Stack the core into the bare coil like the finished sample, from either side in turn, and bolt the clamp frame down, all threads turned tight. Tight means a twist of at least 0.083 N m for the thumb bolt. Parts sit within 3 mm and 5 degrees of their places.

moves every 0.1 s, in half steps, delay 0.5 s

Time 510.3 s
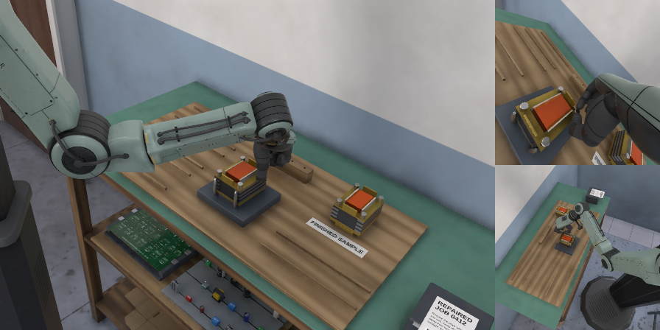C536 R526662465500600501531500595003t522541629i524572631m508553589r487548579e438619421

R499500498500506500500t502514493m500500496
R498498499500516500500t502515493i502486492m500500496r500500497
R496500499500522500500m500500496r500500497
R498500499500526500500m500500496r500500497
R499500498500526500500m500500496r500501497
R499500498500526500500r500501497
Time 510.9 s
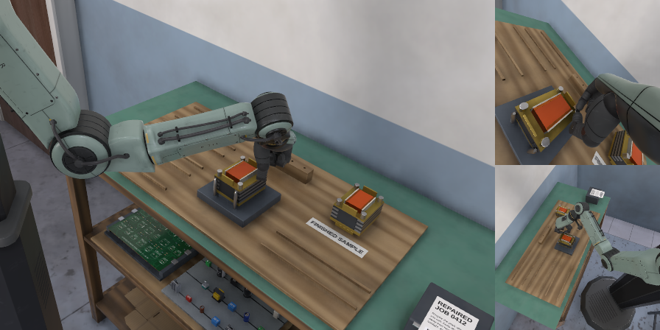C536 R526663465500600500531500595000t522543627i525568630m508553586r487548577e438619421

R499500498500520500500m500500497r500501497
hold
Rm500501498r500501498
hold
hold
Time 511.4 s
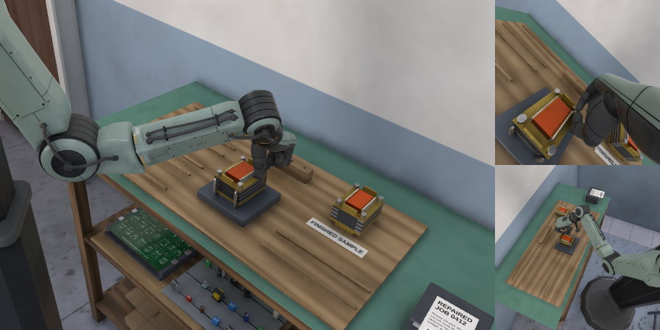C536 R526662465500600500550500587000t522544628i524569630m508553580r487549572e432622421

Rt510513494r500501499
Rm500500499
Rt509513493
Rt508513493
hold
Rt506513493
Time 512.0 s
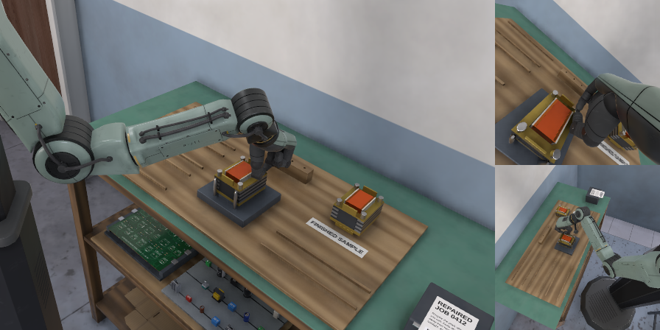C536 R526662465500600501557500582000t522544628i525569630m508554576r487550568e430622421

hold
hold
Rt509513493
hold
hold
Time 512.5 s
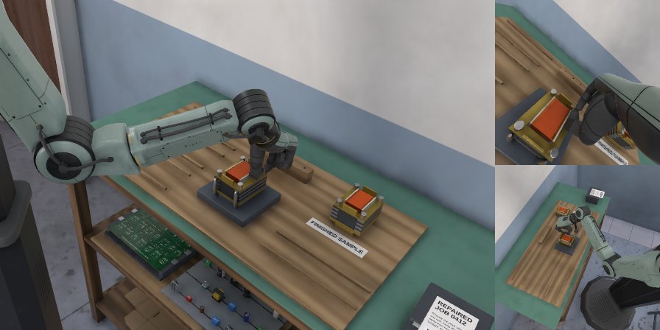C536 R527662464500600501557500582000t531543628i524568630m508554576r487551567e430622421

Rt509513493
Rt504511494i502489493
Rt503504498i501496498
Rt499500500i500501500
Rt500499500
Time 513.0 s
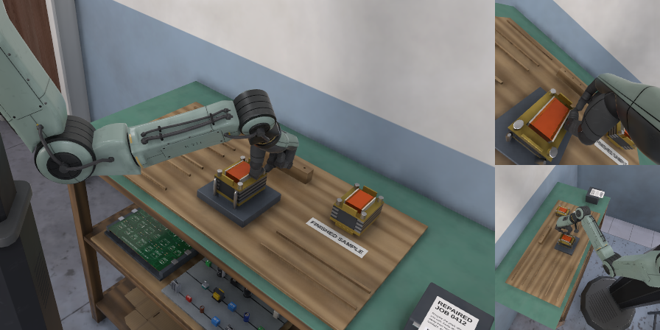C536 R527662464500600501557500582000t533543628i525568630m508554576r487551567e430622421

Rt501498500i500501500
Ri500501500
Rt503496500i500502499
Rt504496500i500503499
Rt504496501
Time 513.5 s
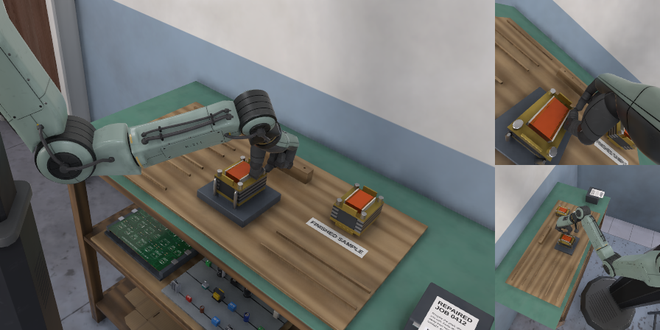C536 R527662464500600501557500582000t532543628i525568630m508554576r487551567e431622421

Rt505497501i500501500
R493502504500498500500
R491500505500486500500t506497501
R489500507500470500500
R489502507500462500500
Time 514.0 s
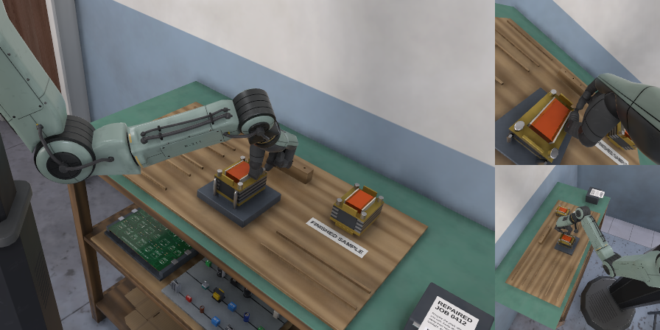C536 R526662464500600501557500582003t530540627i524571630m508554576r487551567e430622421

R491502507500462500500t507499501
R493502504500476500500
hold
Rt505501500
Rt504502499
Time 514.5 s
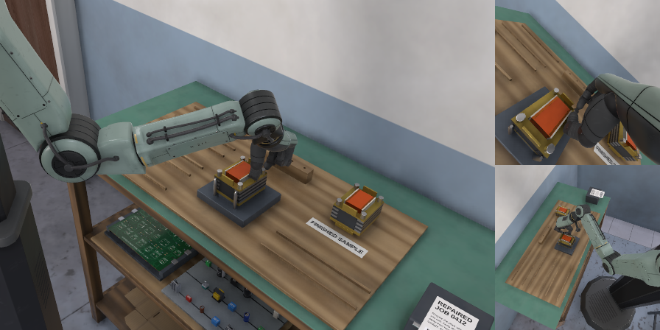C536 R526662465500600501544499590007t532537628i524572630m508554576r487551567e433621421

hold
R497500503t504503499
R499500502
Rt504504499
Rt503504499
Rt502504498
Rt502504498
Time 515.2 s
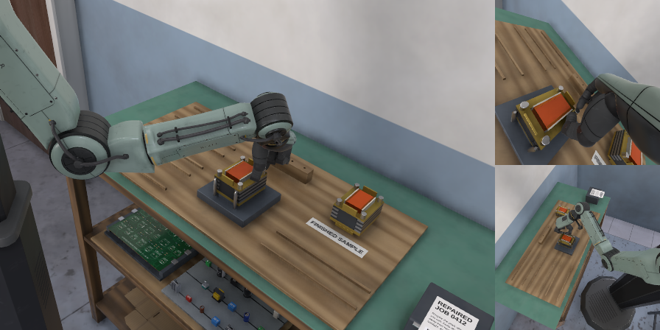C536 R526662465500600500531500595008t534536629i524572630m508554576r487551567e437619421

Rt489503500i499500501m500499514r500497512
Rt488505500i500501501
hold
Rt496503500
Rt499499499i500499499
Rt500504497i501494497m500500498r500500499
Rt501509495i502489495m500500496r500500496
